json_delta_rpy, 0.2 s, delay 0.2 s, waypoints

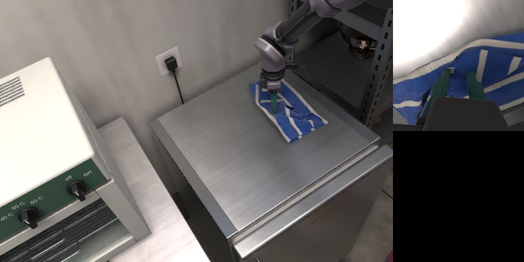R 553 -667 15, 0 0 -100, -32 -95 0, 27. Camera 821 65 843, 0 -66 -76, -96 20 -18

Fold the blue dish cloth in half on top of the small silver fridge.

{"arm": {"position": {"x": -1.2, "y": -5.9, "z": 0.0}, "grip": 0.27}}
